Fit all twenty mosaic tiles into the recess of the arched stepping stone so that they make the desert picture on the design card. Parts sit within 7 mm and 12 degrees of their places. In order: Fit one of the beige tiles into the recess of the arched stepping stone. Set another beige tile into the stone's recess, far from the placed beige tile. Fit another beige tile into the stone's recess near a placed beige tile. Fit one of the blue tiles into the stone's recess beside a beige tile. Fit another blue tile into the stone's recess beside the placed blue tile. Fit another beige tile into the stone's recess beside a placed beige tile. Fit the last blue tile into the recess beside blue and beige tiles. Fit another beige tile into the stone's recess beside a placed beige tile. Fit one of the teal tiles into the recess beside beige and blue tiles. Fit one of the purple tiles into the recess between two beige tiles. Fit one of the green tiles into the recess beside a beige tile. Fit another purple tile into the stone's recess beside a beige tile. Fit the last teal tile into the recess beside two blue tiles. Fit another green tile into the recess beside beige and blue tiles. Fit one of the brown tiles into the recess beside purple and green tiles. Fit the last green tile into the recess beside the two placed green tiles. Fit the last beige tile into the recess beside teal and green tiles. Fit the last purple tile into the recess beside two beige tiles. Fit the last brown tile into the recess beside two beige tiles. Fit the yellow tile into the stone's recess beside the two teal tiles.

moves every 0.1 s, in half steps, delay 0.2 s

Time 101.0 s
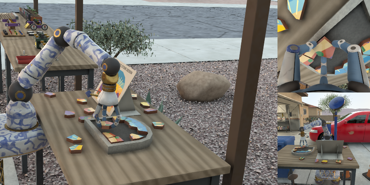C517 R474663644495600498573505568049t500470646i529517646m470517646e418581698

R502510499
R500514500
R500518500
R500518500
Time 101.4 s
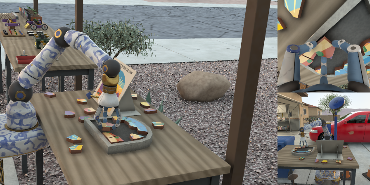C517 R475665644495600498573504568049t500470646i529517646m470517646e419582698

R500514500
R500506500
R499502498
R499500496
